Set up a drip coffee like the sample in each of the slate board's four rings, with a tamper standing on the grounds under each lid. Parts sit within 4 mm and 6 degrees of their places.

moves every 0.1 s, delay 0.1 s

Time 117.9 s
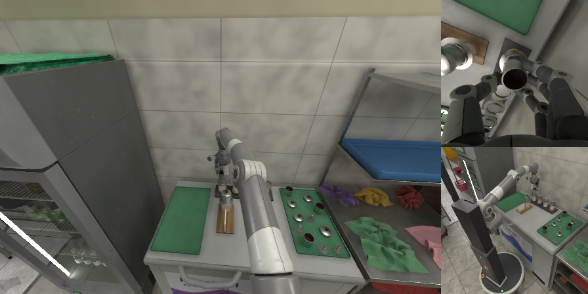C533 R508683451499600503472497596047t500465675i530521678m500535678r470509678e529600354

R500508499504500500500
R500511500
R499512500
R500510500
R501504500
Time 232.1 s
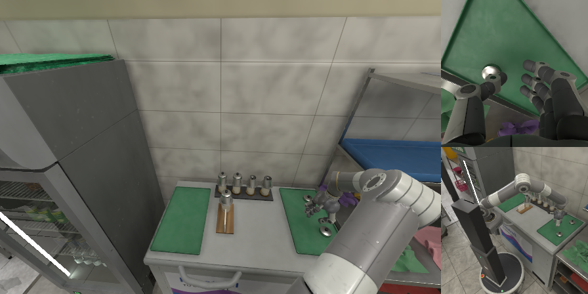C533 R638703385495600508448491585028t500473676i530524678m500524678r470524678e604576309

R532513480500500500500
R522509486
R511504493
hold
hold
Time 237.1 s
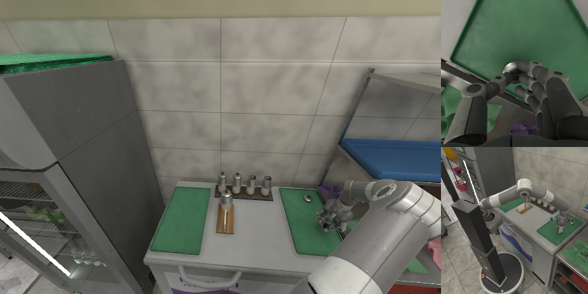C533 R648708380495600508448491585012t500484675i530513677m500519679r470513677e610581306

R467478527
R464476530
R462476530500500501500e483490511
R462477530
R463478530
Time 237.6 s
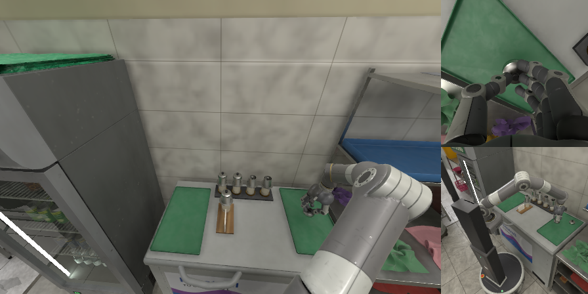C533 R629695395495600508448491585012t500484675i530513677m500519679r470513677e600574312

R462477532
R461478531
R461478531
R462478531
R462479531
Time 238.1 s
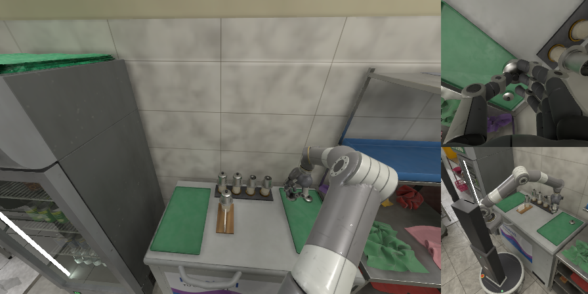C533 R607682413495600508448491585012t500484675i530513677m500519679r470513677e588570321

R462480531
R462481531
R461483532
R460487533
R459494533
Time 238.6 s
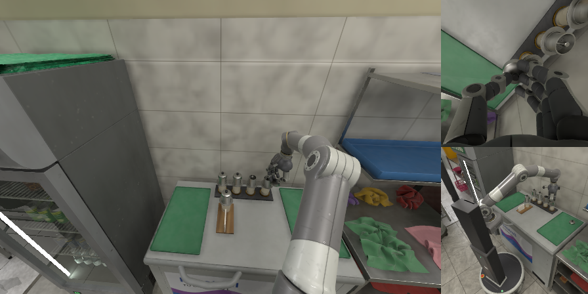C533 R585672430495600508448491585012t500484675i530513677m500519679r470513677e577572331

R459499533
R462500532
R466501528
R474501521
R483501514
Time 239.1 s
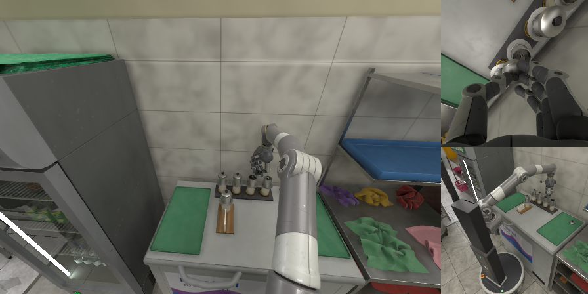C533 R564671447495600507448491585012t500484675i530513677m500519679r470513677e564584343

R492500507
Rm500492498
hold
hold
hold
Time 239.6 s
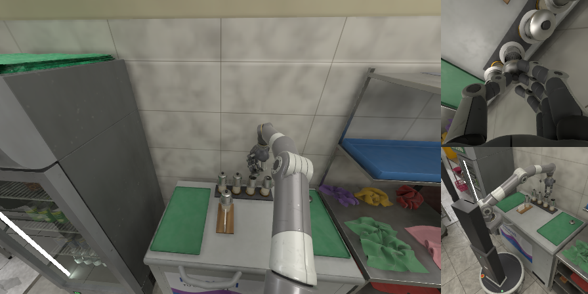C533 R561672449495600508448491585011t500484675i530513677m500518680r470513677e560587347

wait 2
R502500499
hold
R501499500
hold
R500500500
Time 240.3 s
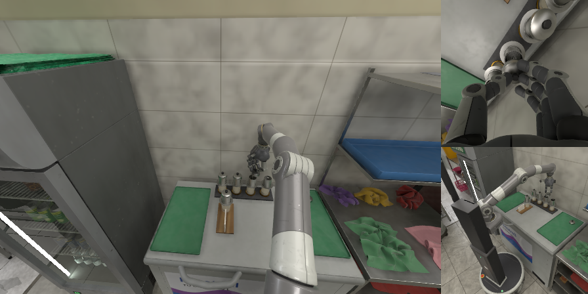C533 R561672449495600508448490585011t500484675i530513677m500518680r470513677e561587346

R496502498500500499500
R489505494e500491496
R486509493500500498500e500492496
R491514495e499498499
R496515498
